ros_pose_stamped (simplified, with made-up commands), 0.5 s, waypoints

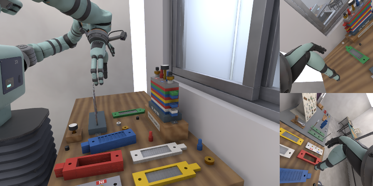R 462 -276 1082, 0 1 -100, -28 -96 -1, 70, tips 13 -2 104, 20 81 105, 5 81 106. L 496 169 1126, 0 0 -100, -100 0 0, 81, tips 13 10 103, 18 -89 104, 3 -90 105. Base. Camera 450 -800 1180, 23 93 -28, 97 -25 -5
right_pose: {position: {x: 0.4621, y: -0.2759, z: 1.0824}, orientation: {x: -0.990, y: 0.143, z: 0.000, w: 0.003}}
right_gripper: {position: 0.0705}
right_thumb: {thumb_x: 0.0128, thumb_y: -0.0022, thumb_z: 0.1044}
right_index: {index_x: 0.0197, index_y: 0.0806, index_z: 0.1053}
right_middle: {middle_x: 0.0052, middle_y: 0.0810, middle_z: 0.1056}
left_pose: {position: {x: 0.4957, y: 0.1686, z: 1.1265}, orientation: {x: 0.707, y: -0.707, z: -0.001, w: 0.001}}
left_gripper: {position: 0.0806}
left_thumb: {thumb_x: 0.0127, thumb_y: 0.0103, thumb_z: 0.1033}
left_index: {index_x: 0.0178, index_y: -0.0890, index_z: 0.1043}
left_middle: {middle_x: 0.0035, middle_y: -0.0895, middle_z: 0.1052}
base: {forward: 0.0000, left: 0.0000, turn_left: 0.000}

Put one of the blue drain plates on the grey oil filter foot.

right_pose: {position: {x: 0.4641, y: -0.2591, z: 1.0350}, orientation: {x: -0.875, y: 0.484, z: -0.003, w: 0.004}}
right_gripper: {position: 0.0706}
right_thumb: {thumb_x: 0.0129, thumb_y: -0.0026, thumb_z: 0.1044}
right_index: {index_x: 0.0199, index_y: 0.0811, index_z: 0.1059}
right_middle: {middle_x: 0.0052, middle_y: 0.0813, middle_z: 0.1056}
left_pose: {position: {x: 0.4957, y: 0.1684, z: 1.1264}, orientation: {x: 0.707, y: -0.707, z: -0.001, w: 0.000}}
base: {forward: -0.0002, left: 0.0000, turn_left: 0.000}
